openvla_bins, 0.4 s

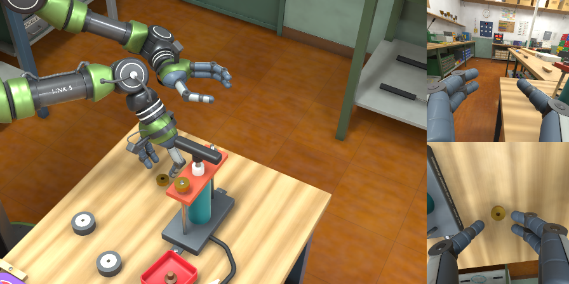R -116 54 1274, 0 70 71, -81 -41 41, 41, tips 0 -30 146, 12 29 146, -12 28 146. L 8 -123 1319, 85 38 -37, -52 60 -60, 60, tips 0 39 146, 12 -38 146, -12 -38 147. Base. Camera 1003, 0 -70 -71

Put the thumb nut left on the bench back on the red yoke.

128 137 136 128 128 128 85 128 128 128 128 128 128 128 128 128 128 128 128 128 128 128 122 128 128 128 128 128 128 128 128 128 128 128 128
